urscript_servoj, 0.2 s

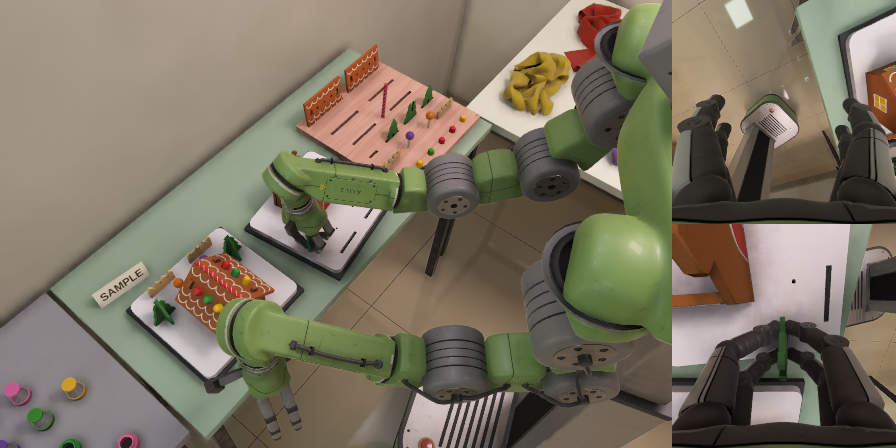R joints -23 22 35 46 117 145 -26, 541 -30 35, -11 -14 -98, -98 19 9, 0, tips 18 -9 146, 18 7 146, -18 9 146, -18 -7 147. L joints 20 -19 88 48 111 159 -132, 459 337 136, 0 0 -100, 74 -67 0, 126, tips 18 74 147, 18 -74 147, -18 -74 147, -18 74 147. Torso joints 725. Base. Camera 236 586 1100, 21 -52 -83, -92 -38 0
servoj([-0.3939, 0.3795, 0.6077, 0.7994, 2.0424, 2.5293, -0.4518]) # right
rq_move(254) # right
set_thumb([0.018, -0.009, 0.146]) # right
set_index([0.018, 0.007, 0.146]) # right
set_middle([-0.018, 0.009, 0.146]) # right
set_ring([-0.018, -0.007, 0.147]) # right
servoj([0.3557, -0.3382, 1.5276, 0.8465, 1.9347, 2.7696, -2.3022]) # left
rq_move(0) # left
set_thumb([0.018, 0.074, 0.147]) # left
set_index([0.018, -0.074, 0.147]) # left
set_middle([-0.018, -0.074, 0.147]) # left
set_ring([-0.018, 0.074, 0.147]) # left
set_torso([0.725])
set_base([0.000, 0.000, 0.0000])

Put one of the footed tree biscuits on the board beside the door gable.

servoj([-0.3800, 0.2636, 0.6242, 0.9614, 2.1232, 2.4613, -0.4137]) # right
rq_move(255) # right
set_thumb([0.018, 0.004, 0.140]) # right
set_index([0.018, -0.013, 0.136]) # right
set_middle([-0.018, -0.009, 0.138]) # right
set_ring([-0.018, 0.013, 0.136]) # right
servoj([0.3552, -0.3343, 1.5244, 0.8450, 1.9352, 2.7686, -2.3010]) # left
set_base([0.000, 0.000, 0.0006])
